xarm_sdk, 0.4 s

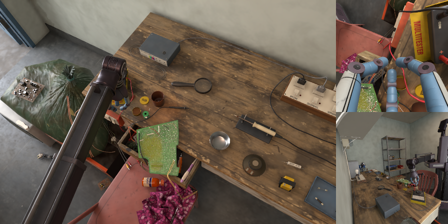R 447 785 59, -22 -9 -97, 79 56 -23, 17, tips 0 -17 147, 14 8 146, -14 8 147. Camera 631 169 1059, 2 47 -88, 97 -22 -10
arm.set_servo_cartesian([446.7, 784.6, 59.4, -166.4, -2.8, 124.7])
arm.set_gripper_position(100)
arm.move_thumb(0.0, -16.7, 146.9)
arm.move_index(13.8, 8.2, 146.3)
arm.move_middle(-14.1, 8.1, 146.7)

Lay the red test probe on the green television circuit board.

arm.set_servo_cartesian([446.8, 784.5, 50.5, -166.4, -2.8, 124.7])
arm.set_gripper_position(97)
arm.move_thumb(0.0, -16.0, 146.3)
arm.move_index(14.1, 8.5, 146.5)
arm.move_middle(-13.9, 8.1, 146.7)
